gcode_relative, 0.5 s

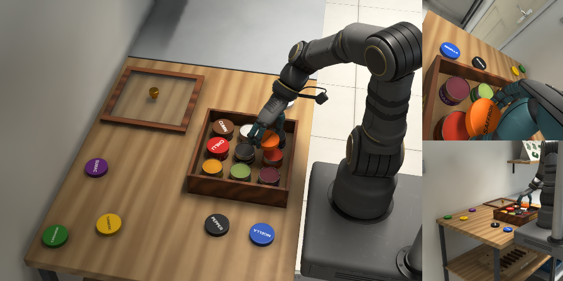R 292 -104 927, 1 -1 -100, 67 74 0, 50, tips 12 9 105, 17 72 105, 3 72 105. Base. Camera 233 846 1887, 14 -68 -72, -98 -20 -1

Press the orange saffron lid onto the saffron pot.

G91 G1 X-4.8 Y0.2 Z-11.2 A0.0 B0.0 C0.2 S35.6
